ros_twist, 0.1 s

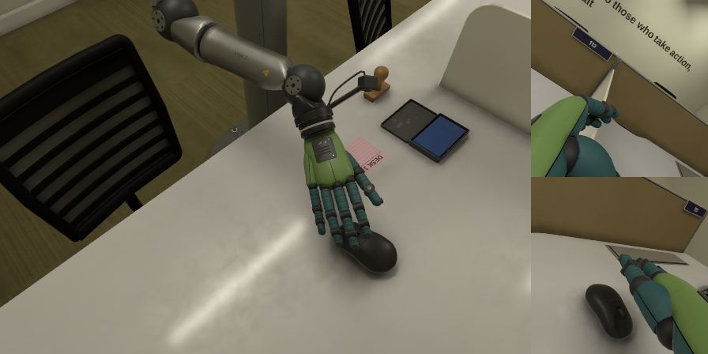R 688 -107 50, 40 20 -89, 88 -36 32, 29, tips 55 104 74, 27 143 97, 4 153 102, -18 144 97, -39 121 88. L 445 230 270, 72 -65 -25, -68 -73 -5, 96, tips 15 12 123, 21 -106 124, 4 -106 125, -13 -107 122, -28 -104 102. Camera 965 -358 646, -54 19 -82, 39 92 -5

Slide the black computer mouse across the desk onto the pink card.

right_twist: {linear: {x: 0.006, y: -0.017, z: 0.038}, angular: {x: 0.39, y: -0.12, z: -0.57}}
right_gripper: {position: 0.029}
right_thumb: {thumb_x: 0.000, thumb_y: 0.000, thumb_z: 0.000}
right_index: {index_x: 0.000, index_y: 0.000, index_z: 0.000}
right_middle: {middle_x: 0.000, middle_y: 0.000, middle_z: 0.000}
right_ring: {ring_x: 0.000, ring_y: 0.000, ring_z: 0.000}
right_little: {little_x: 0.000, little_y: 0.000, little_z: 0.000}
left_twist: {linear: {x: 0.000, y: 0.000, z: 0.000}, angular: {x: 0.00, y: 0.00, z: 0.00}}
left_gripper: {position: 0.096}
left_thumb: {thumb_x: 0.000, thumb_y: 0.000, thumb_z: 0.000}
left_index: {index_x: 0.000, index_y: 0.000, index_z: 0.000}
left_middle: {middle_x: 0.000, middle_y: 0.000, middle_z: 0.000}
left_ring: {ring_x: 0.000, ring_y: 0.000, ring_z: 0.000}
left_little: {little_x: 0.000, little_y: 0.000, little_z: 0.000}
